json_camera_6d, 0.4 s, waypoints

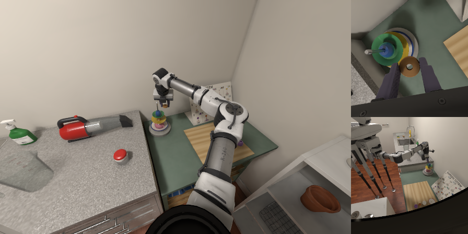R -66 -78 755, 1 52 86, 100 3 -4, 33. Base. Head 14 40. Camera 696, 0 -76 -65
{"arm": {"position": [-0.066, -0.078, 0.755], "rotation": [0.049, -0.855, 0.517, 0.999, 0.035, -0.037], "gripper": 0.033}, "base": [0.000, 0.000, 0.000], "head": [0.236, 0.704]}

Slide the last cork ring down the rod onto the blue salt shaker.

{"arm": {"position": [-0.110, -0.113, 0.750], "rotation": [0.006, -0.858, 0.514, 1.000, 0.003, -0.007], "gripper": 0.000}, "base": [0.000, 0.000, 0.000], "head": [0.236, 0.704]}
